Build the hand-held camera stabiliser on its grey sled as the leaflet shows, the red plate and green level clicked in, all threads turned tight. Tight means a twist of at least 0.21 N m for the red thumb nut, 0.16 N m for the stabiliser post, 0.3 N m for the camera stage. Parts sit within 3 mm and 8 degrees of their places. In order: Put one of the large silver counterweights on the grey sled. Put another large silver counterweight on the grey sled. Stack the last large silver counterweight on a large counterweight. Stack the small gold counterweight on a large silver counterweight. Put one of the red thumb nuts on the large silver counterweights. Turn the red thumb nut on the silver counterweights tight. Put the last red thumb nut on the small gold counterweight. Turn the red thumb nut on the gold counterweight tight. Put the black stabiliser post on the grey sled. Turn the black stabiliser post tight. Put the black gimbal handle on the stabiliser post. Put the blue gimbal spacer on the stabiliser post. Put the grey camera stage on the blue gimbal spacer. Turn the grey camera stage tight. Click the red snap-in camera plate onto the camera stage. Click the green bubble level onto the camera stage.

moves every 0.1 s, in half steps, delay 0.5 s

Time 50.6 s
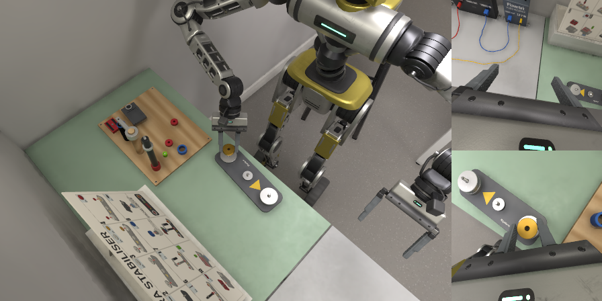C560 R502742387497585448400500505040e469678477 L589693302450572452431502573110e678674360

R500514500
hold
hold
hold
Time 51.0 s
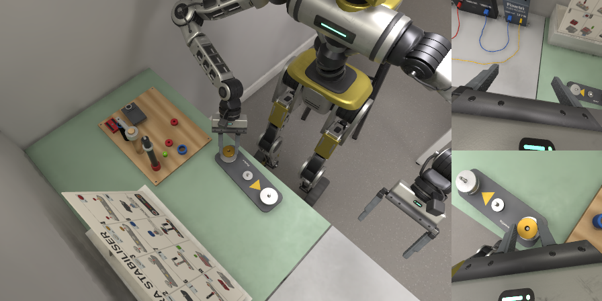C560 R502745386497585448400500505040e470680477 L589693302450572452431502573110e678674360

R499504502
R500510500
R500508500
hold
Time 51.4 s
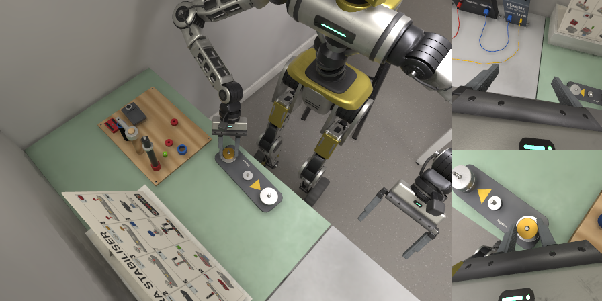C560 R502747386497585448400500505040e470681476 L589693302450572452431502573110e678674360

hold
R500500500500500500514
hold
hold
hold
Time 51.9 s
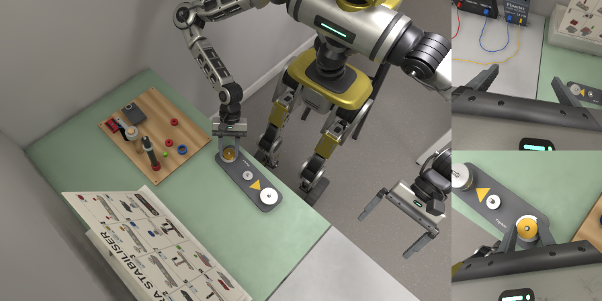C560 R502748386498585448400500505040e471682476 L589693302450572452431502573110e678674360

hold
hold
R500474500e491482499
R496448502502498501488
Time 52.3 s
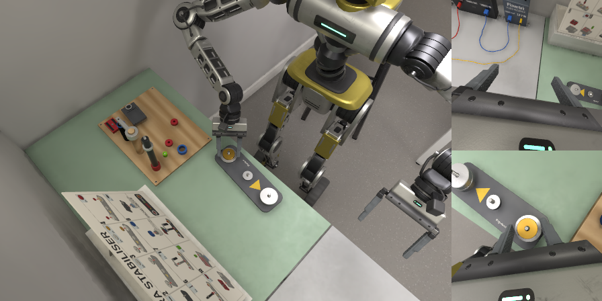C560 R502748386498585448400500505054e471682476 L589693302450572452431502573110e678674360

R480444514507492500500
R462454529514482499500
R433470552522468501500
R410482568530458504500
R397492575531454506500
R396498576532452509500
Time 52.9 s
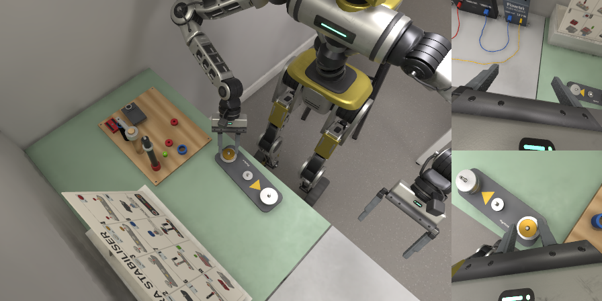C560 R500740388499586450400500502042e468676478 L589693302450572452431501573110e678674360

R394502580532452512500
R393502577531452513500
R403510569529452517500
R419520557524458518500e497488494
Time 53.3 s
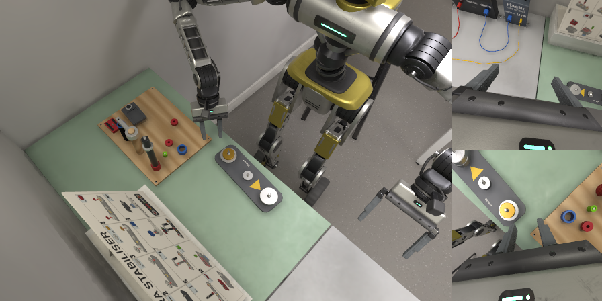C560 R482735401508595468403499474042e466663487 L589693302450572452431502573110e678674360

R447524536514474512500e499498495
R473524519506490506500e500508496
R491522508e500508496
R496516502
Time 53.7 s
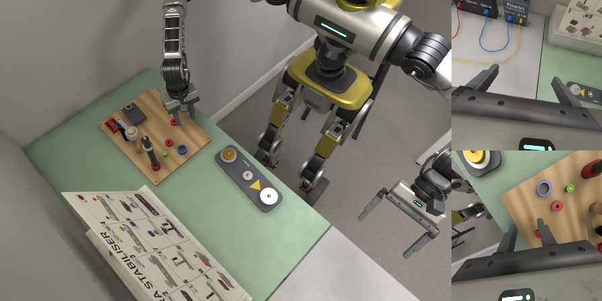C560 R460736417505600493418500442042e466660490 L589693302450572452431502573110e678674360

R500510500
hold
hold
hold
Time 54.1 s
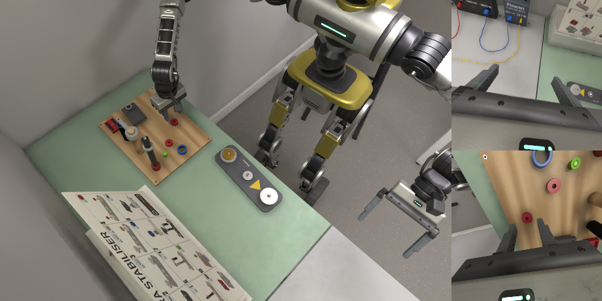C560 R453741423500600500426500433042e465660489 L589693302450572452431502573110e678674360

R501522498
R502544497
R503548499
R501536498
R500520500
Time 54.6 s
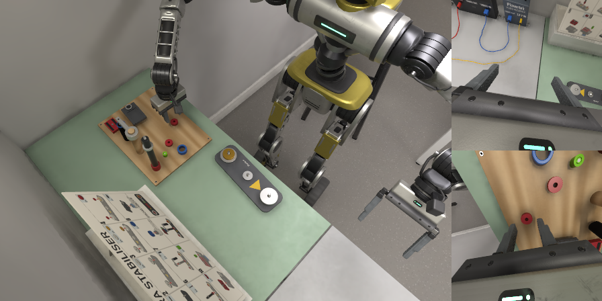C560 R453742423500600500426500433042e465660488 L589693302450572452431502573110e678674360

hold
hold
hold
R500500500500500500491
